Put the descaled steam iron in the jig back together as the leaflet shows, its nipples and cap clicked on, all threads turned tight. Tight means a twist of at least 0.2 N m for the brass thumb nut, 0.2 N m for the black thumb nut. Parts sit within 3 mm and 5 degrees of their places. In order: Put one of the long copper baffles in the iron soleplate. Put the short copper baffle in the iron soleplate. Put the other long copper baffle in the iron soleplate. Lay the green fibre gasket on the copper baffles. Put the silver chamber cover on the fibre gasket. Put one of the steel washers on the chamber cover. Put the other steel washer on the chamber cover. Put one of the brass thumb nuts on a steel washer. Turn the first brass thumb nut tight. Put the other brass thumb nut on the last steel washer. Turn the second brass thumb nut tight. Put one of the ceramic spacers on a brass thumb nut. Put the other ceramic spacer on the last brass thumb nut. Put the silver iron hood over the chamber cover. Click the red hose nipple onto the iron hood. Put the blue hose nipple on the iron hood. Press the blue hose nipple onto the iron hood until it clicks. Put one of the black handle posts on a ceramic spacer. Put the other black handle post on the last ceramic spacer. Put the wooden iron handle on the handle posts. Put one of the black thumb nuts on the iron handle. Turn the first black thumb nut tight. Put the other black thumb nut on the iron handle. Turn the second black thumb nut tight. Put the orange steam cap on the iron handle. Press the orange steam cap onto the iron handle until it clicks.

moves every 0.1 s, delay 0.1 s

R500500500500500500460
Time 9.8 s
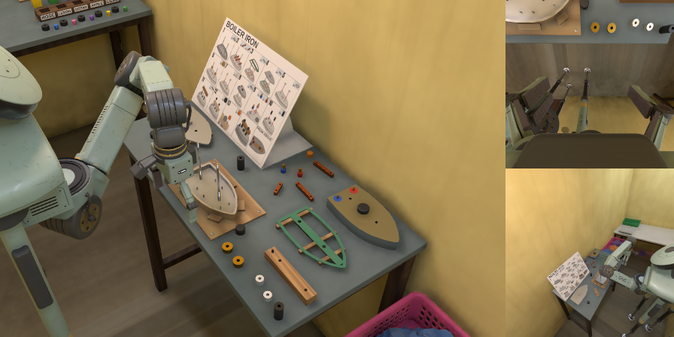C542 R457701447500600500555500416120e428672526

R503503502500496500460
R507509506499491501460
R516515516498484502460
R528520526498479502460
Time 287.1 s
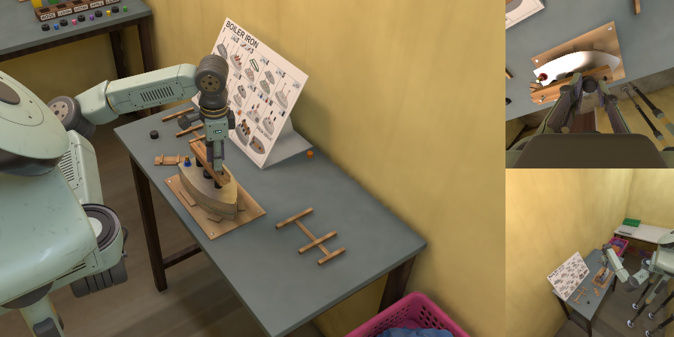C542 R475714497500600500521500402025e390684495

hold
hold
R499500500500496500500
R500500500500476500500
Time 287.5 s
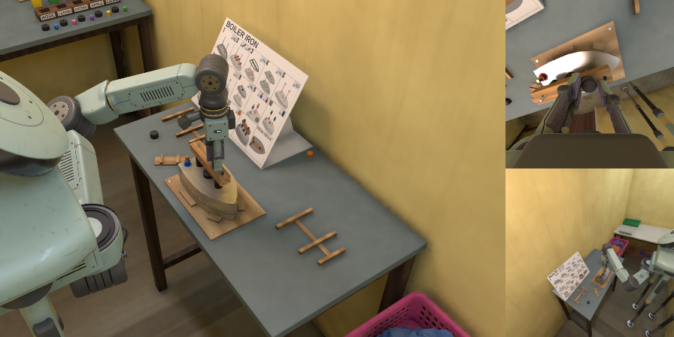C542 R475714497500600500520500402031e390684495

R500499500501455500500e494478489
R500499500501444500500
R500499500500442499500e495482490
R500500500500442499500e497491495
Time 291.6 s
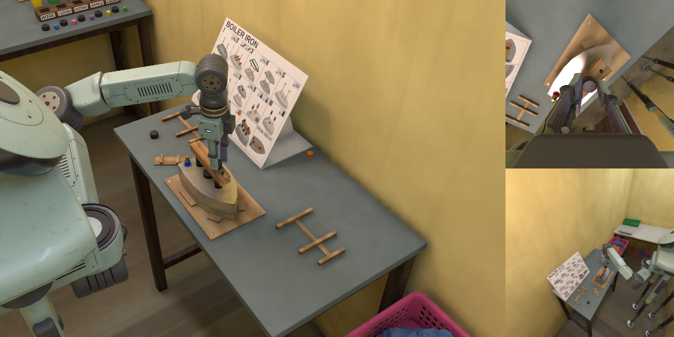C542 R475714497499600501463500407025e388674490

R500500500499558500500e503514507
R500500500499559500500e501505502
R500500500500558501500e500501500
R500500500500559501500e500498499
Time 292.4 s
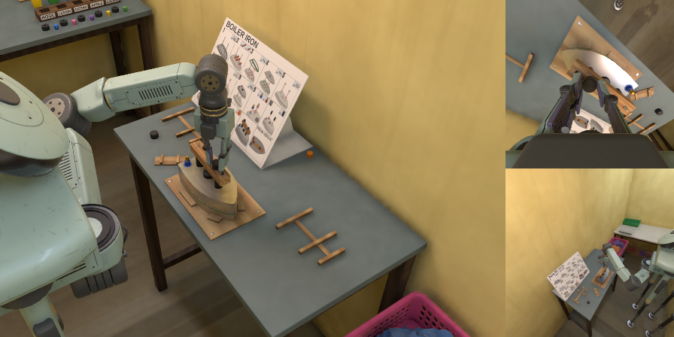C542 R475714497500600500415500553025e389680493

R500500500500558500500e500500500
R500500500500558500500e500502501
R500500499500559501500e500499500
R500500499500559501500e500498499
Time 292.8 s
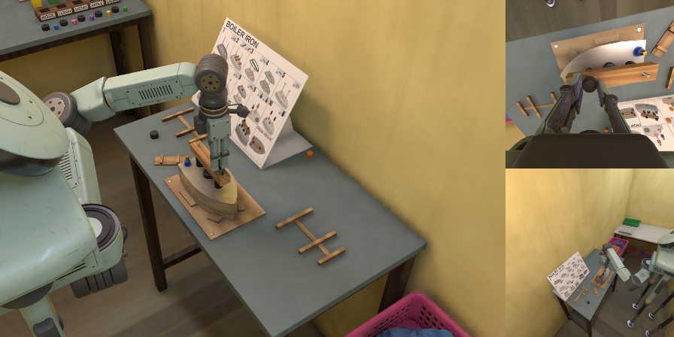C542 R475714497500600501481499598025e389680493

R500500499500559501500e501500500
R500500500500558500500e500498499
R500500500499560501500e500499500
R500500500499559501500e500499500
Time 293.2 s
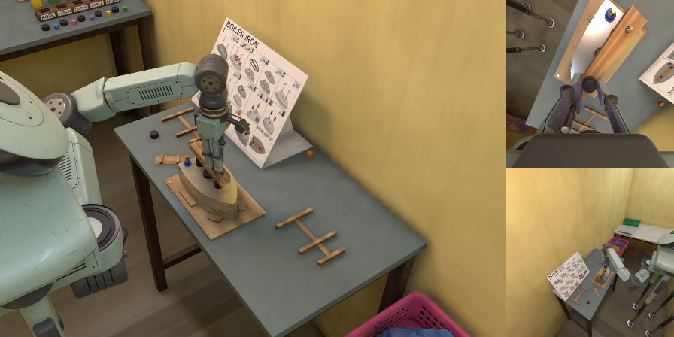C542 R475714497500600501551499586025e389680493

R500500499499559501500e500499500
R500500499500559500500e501502501
R500500499500558501500e501502501
R500500500500559501500e502504502
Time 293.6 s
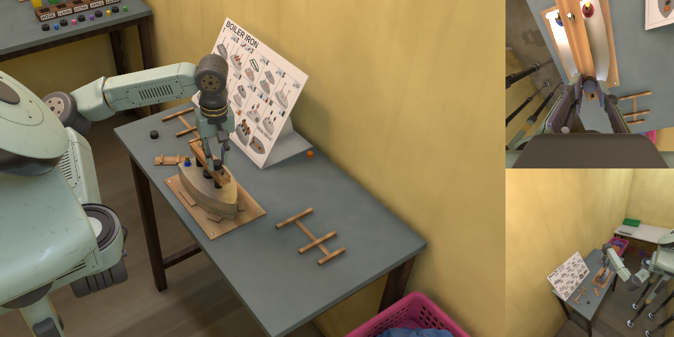C542 R475714497500600501598500520025e389680493

R500500500499559501500e500499500
R500500500499558501500e500500500
R500500500500559501500e500499500
R500500499500558500500e502508504
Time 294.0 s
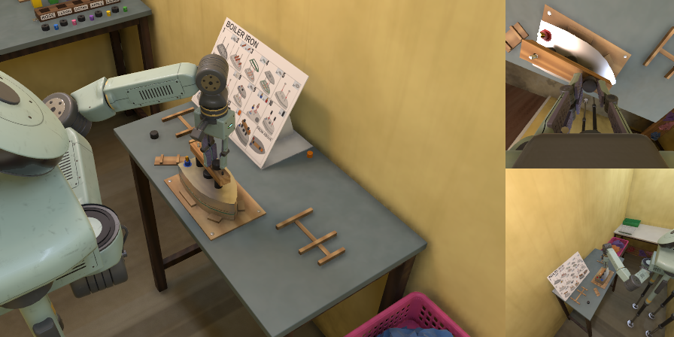C542 R475714497500600500580500441025e389680493

R500500499500554500500
R500500500500535500500
R500500500500514500500
hold
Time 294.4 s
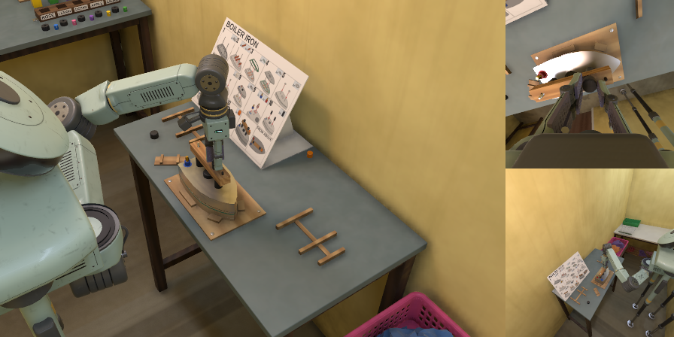C542 R475714497500600501523501403025e391685496

hold
R500500499500500500510
R500500500500500500505
R500500500
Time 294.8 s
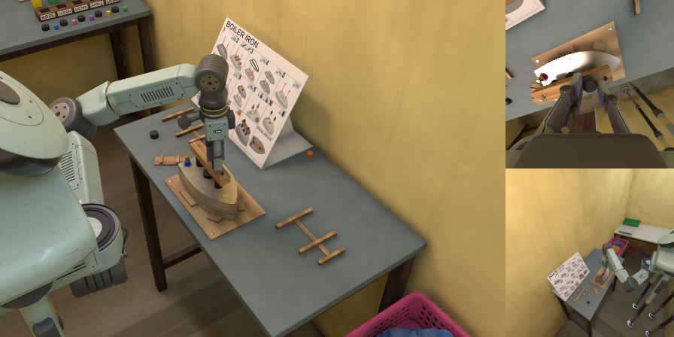C542 R475714497500600501520501402029e391685496

hold
R500500500500496500500
R500499500500477500500
R500499500500456500500e494479490
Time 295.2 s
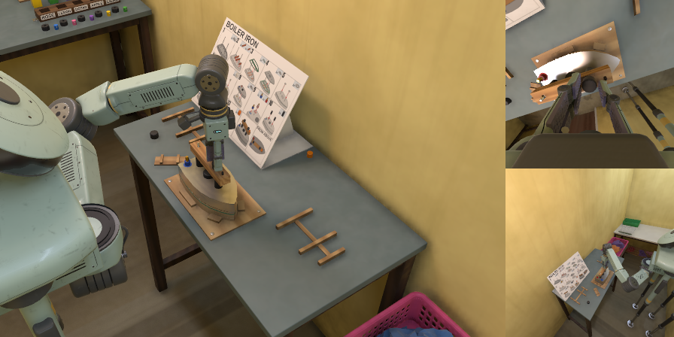C542 R475714497500600501525501403030e390684495

R500499500500444500500
R500499500500441500500
R500500500500442499500e496487493
R500500500501441499500e497494496
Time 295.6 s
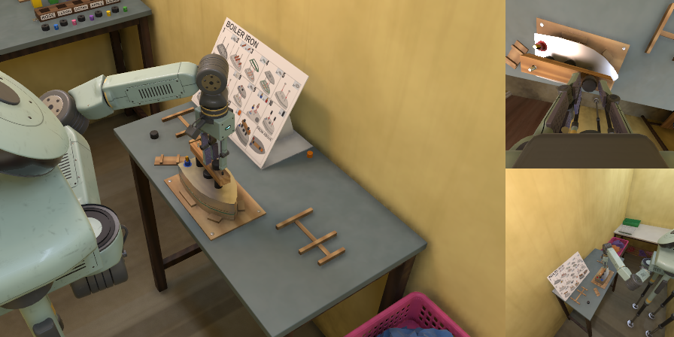C542 R475714497499600500586501449030e388675491

R500500500501442500500e499499499
R500500500500441500500e500501500
R500500501500442499500e499498499
R500500501500442499500e499501500
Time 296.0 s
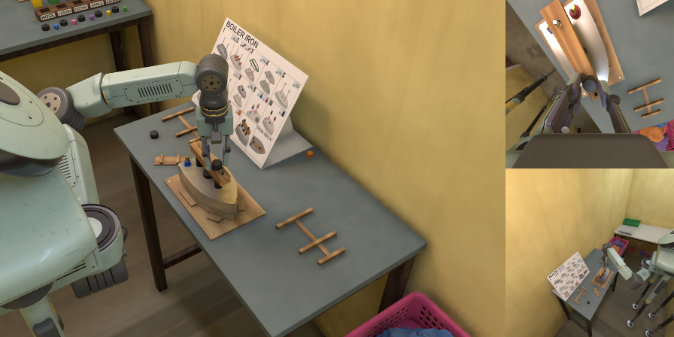C542 R475714497499600500596500529030e388674490

R500500500500442500500e500498499
R500500500500441500500e500501500
R500500500500442500500e501503502
R500500500500442499500e500502501
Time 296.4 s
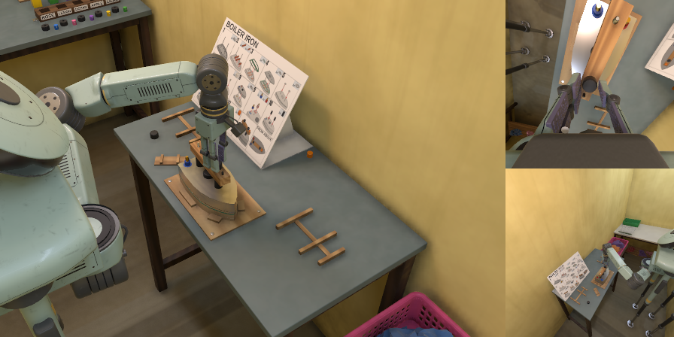C542 R475714497499600500552500585030e388674490

R500500500501441500500e500501501
R499500500501442500500e500501501
R500500500500442500500e499498499
R500500500500441499500e500500500
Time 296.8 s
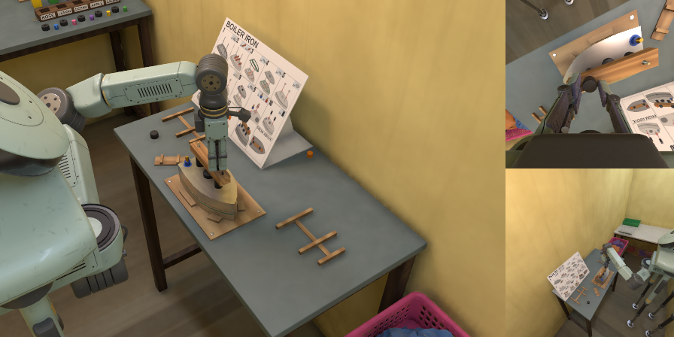C542 R475714497500600501463499593030e388674491

R500500500500442500500e500499499
R500500500500441500500e499499499
R500500500500441500500e500500500
R500500499501441499500e500502501
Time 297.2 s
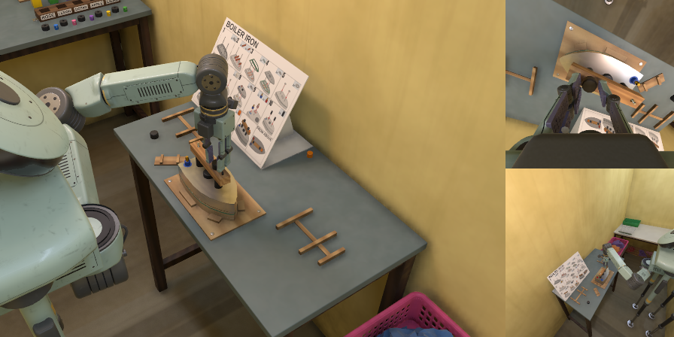C542 R475714497499600500406499535030e388674490

R500500499501441500500e500502501
R500500500500442500500e501502501
R500500500500441500500e500498499
R500500500500441499500e499495497
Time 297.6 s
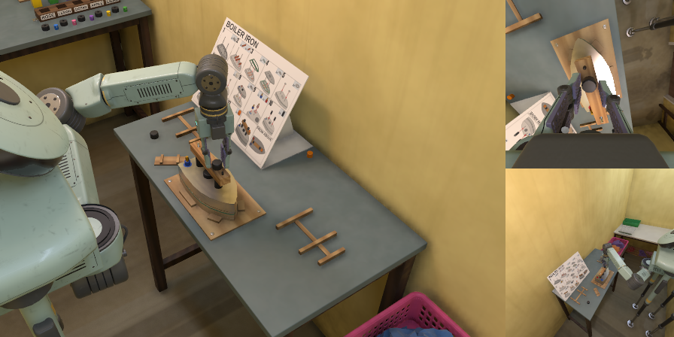C542 R475714497499600501407500464030e388675491

R500500500500442499500e500498499
R500500500500446500500e501503502
R500500500500464500500
R500500500500485500500e501502501
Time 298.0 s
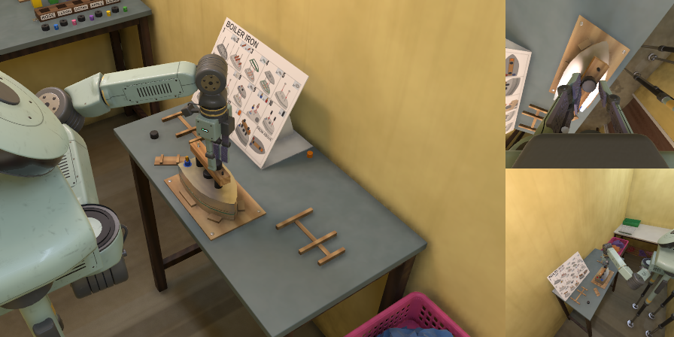C542 R475714497500600500462500408030e388674490

hold
hold
R500500500500501500492
hold
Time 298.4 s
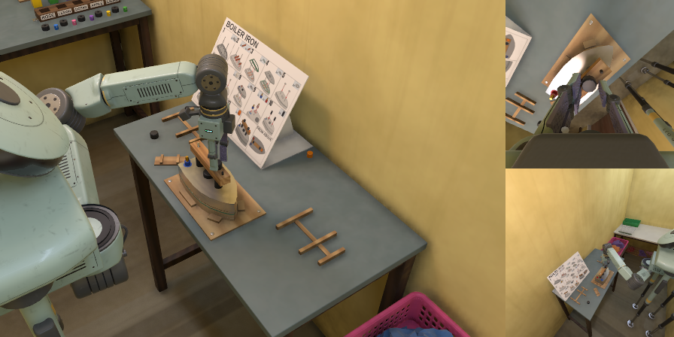C542 R475714497500600500475500403030e388675491

R500500500
hold
hold
R500500500500500500496
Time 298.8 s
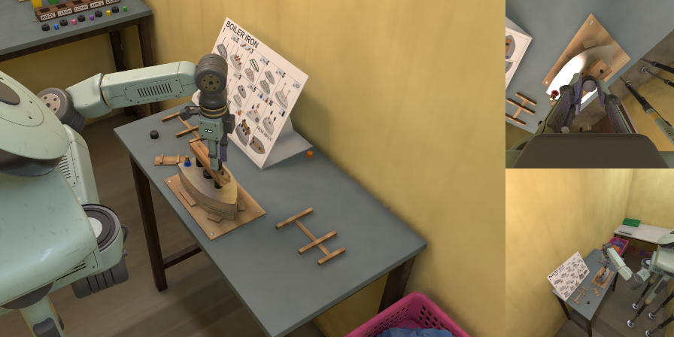C542 R475714497500600500474500403026e388675491

R500500500500504500500
R500500500500523500500
R500500499500544500500e503511506
R500500499500555500500e503509505
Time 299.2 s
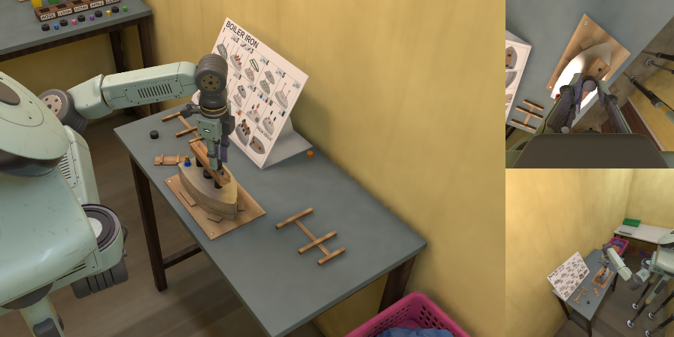C542 R475714497500600501445500416026e388678492

R500500499500557500500e503509505
R500500500500558501500e502506504
R500500500499559501500e501501501
R500500499499560501500e501501501
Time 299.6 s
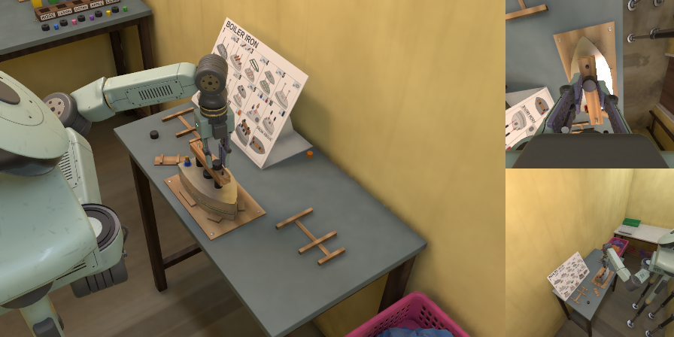C542 R475714497500600501401500483026e389680493

R500500499499558501500e500498499
R500500499500558501500e500500500
R500500499500559501500e500500500
R500500499500560501500e499498499
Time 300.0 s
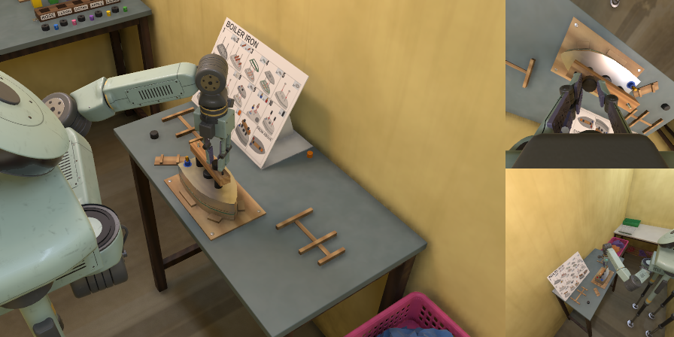C542 R475714497500600501421499561026e389680493

R500500499499558501500e501499500
R500500499499559501500e500498499
R500500499500558501500e500502501
R500500499500560500500e500500500
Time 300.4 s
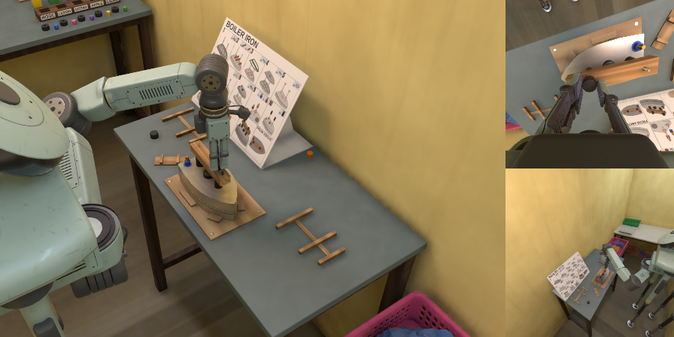C542 R475714497500600501480499598026e389680493

R500500499499560501500e499498499
R500500499499558501500e500500500
R499500499499558501500e500499500
R499500500499558501500e500501501
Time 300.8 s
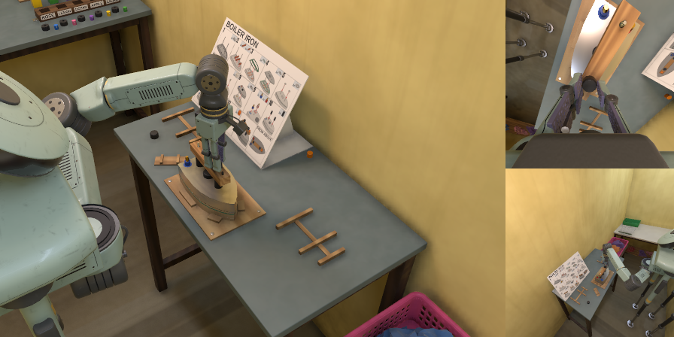C542 R475714497500600501560499580026e389680493

R499500500499558501500e501499500
R500500500500558501500e501498499
R500500500500559501500e502501501
R500500500500559501500e502501501
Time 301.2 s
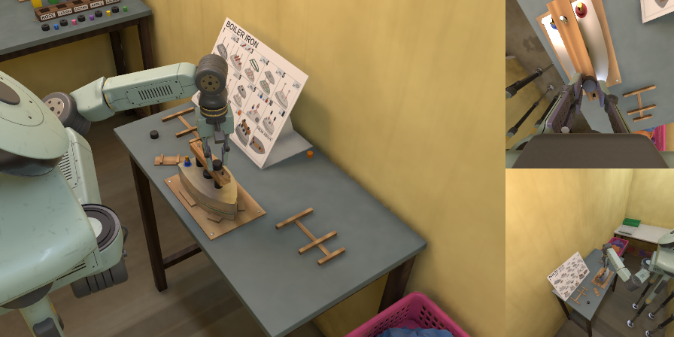C542 R475714497500600501600500499026e389680493

R500500500500558501500e502503502
R500500500500558501500e501499500
R500500500500559501500e502503502
R500500500500558501500e502504502
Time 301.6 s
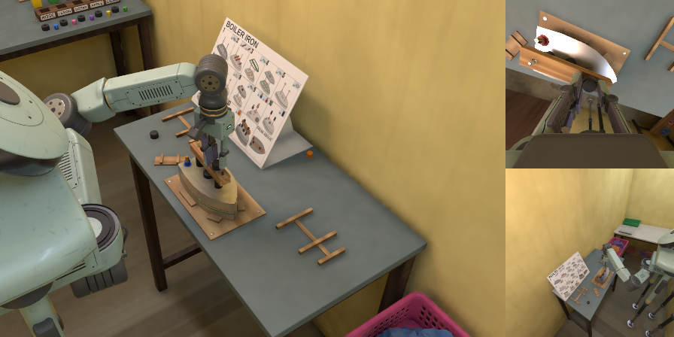C542 R475714497500600500574500433026e389681494

R500500500500555501500e502504502
R500500500500536500500
R500500500501514500500
hold
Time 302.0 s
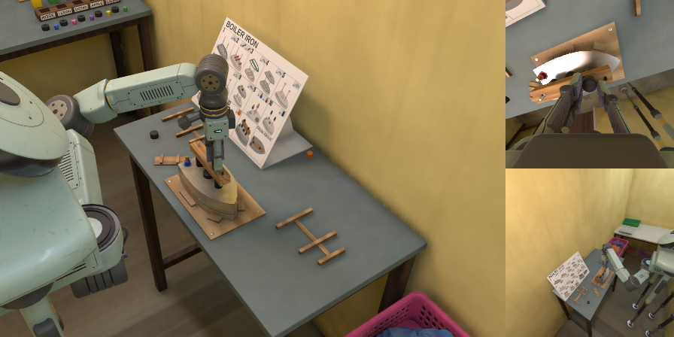C542 R475714497500600500521500402026e390682494

hold
R500500500500500500510
R500500500500500500505
hold
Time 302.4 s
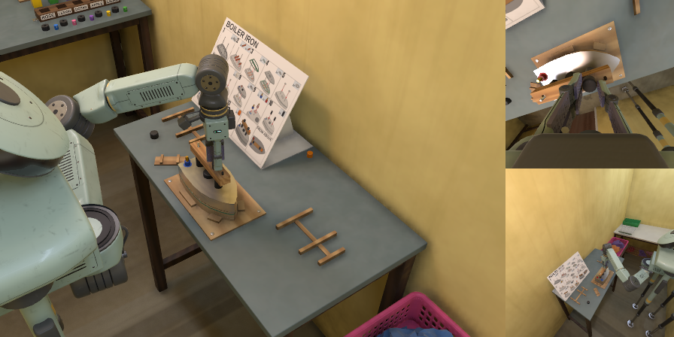C542 R475714497500600500521500402030e390683495

hold
R500500500500496500500
R500499500500477500500
R500499500500456500500
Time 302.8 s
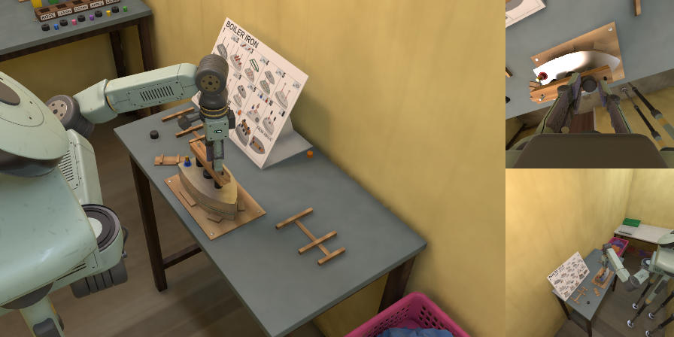C542 R475714497500600500525500403031e390682494

R500499500501444500500e493473486
R500500500501441500500e495483491
R500500500500441499500e496492495
R500500500500441499500e499500500
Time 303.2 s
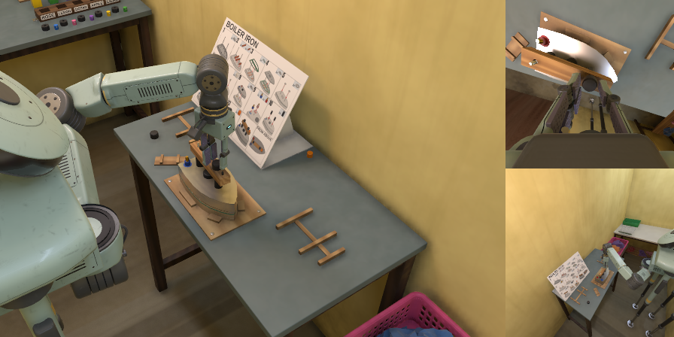C542 R475714497500600501591501458031e388674490

R500500500500442500500e500501501
R500500500500442500500e500499499
R500500501500440499500e500501500
R500499500501441499500e500504502
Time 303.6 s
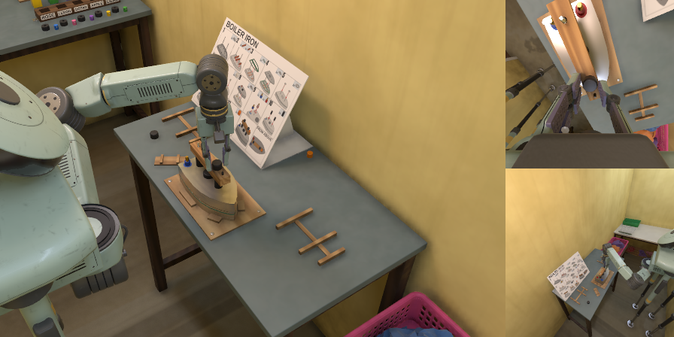C542 R475714497500600500592500539031e388674490

R500500500500442500500e501501501
R500501500500442500500e501502501
R500500500500441500500e500499499
R500500500501442500500e500499500
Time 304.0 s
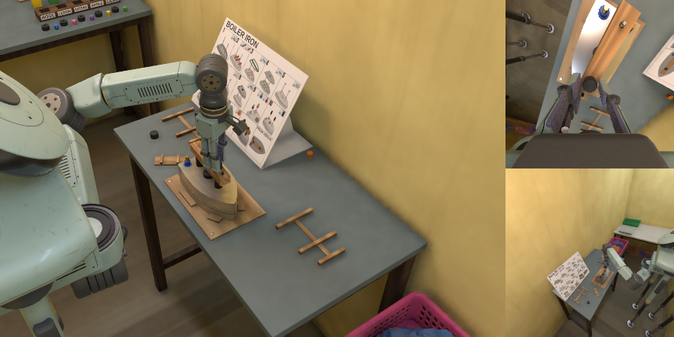C542 R475714497500600500534500594031e388675491

R500500500500441500500e500500500
R500500500500441499500e499498499
R500500500500442499500e499501500
R500499500501441500500e499498499
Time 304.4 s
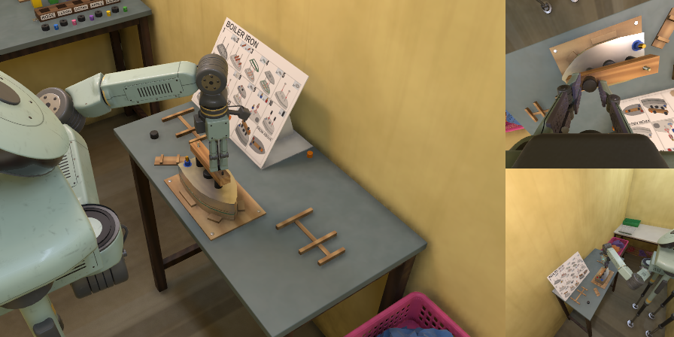C542 R475714497500600500454500589031e387674490

R500500500500441500500e500500500
R500500500500442500500e501504502
R500500500500441500500e500502501
R500500500500442500500e500500500
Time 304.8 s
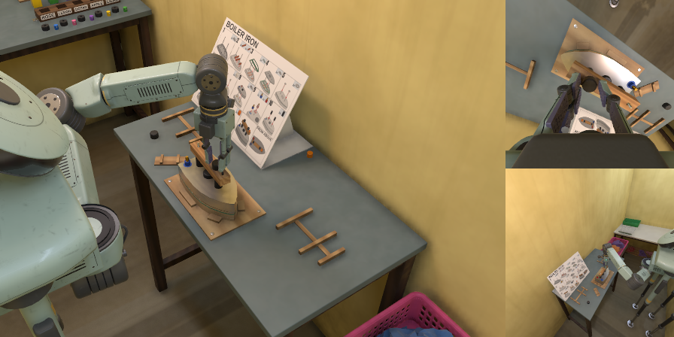C542 R475714497500600500406500534031e388675491

R500500500500443500500e499500500
R500500499501441500500e499499499
R500500500501442500500e500500500
R500500500500441500500e499498499
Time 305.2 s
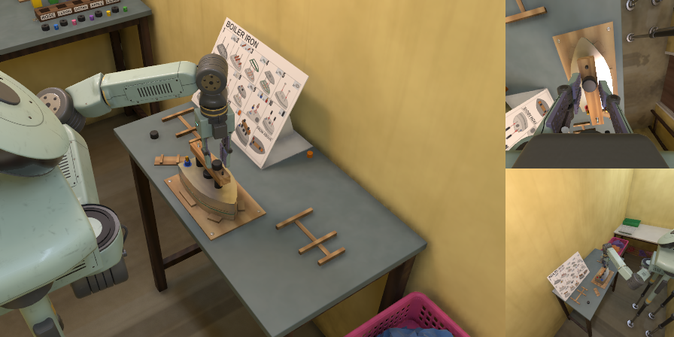C542 R475714497499600501411500454031e388675490

R500500500500442499500e499498499
R500500500500446500500e499499499
R500500500500465500500
R500500500e500501501
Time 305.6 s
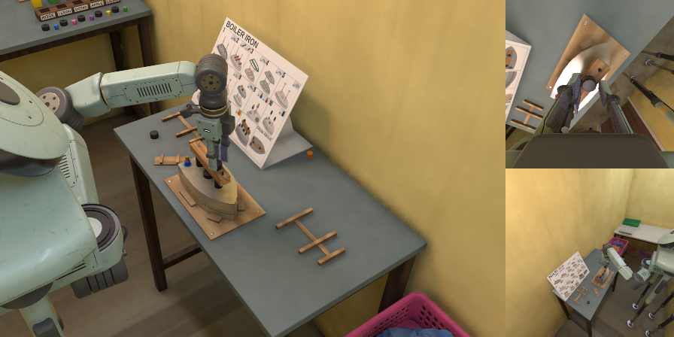C542 R475714497499600500469500405031e387674490

Re500503502
R500500499500500500500
hold
hold
